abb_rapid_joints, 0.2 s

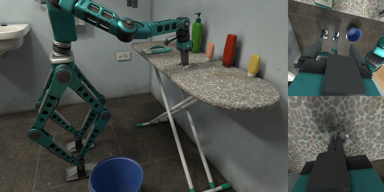R joints 59 24 -40 49 43 -85 14, 628 -303 770, 17 -1 -98, -7 -100 0, 7. L joints 111 1 -86 78 -70 98 -100, 403 -72 1051, 0 0 -100, 0 -100 0, 94. Torso joints 130. Camera 69 -1242 1113, 29 84 -45, 95 -33 0
T_ROB_R: MoveAbsJ [58.8,24.0,-39.8,48.9,42.8,-85.0,13.8], vmax, fine, tool0;
T_ROB_R: g_MoveTo 7.5;
T_ROB_L: MoveAbsJ [111.4,0.7,-86.0,78.0,-69.7,98.3,-100.4], vmax, fine, tool0;
T_ROB_L: g_MoveTo 94.0;
Set_torso [129.8];

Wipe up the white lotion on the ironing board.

T_ROB_R: MoveAbsJ [58.7,23.4,-40.0,49.5,42.5,-85.3,14.9], vmax, fine, tool0;
T_ROB_R: g_MoveTo 7.1;
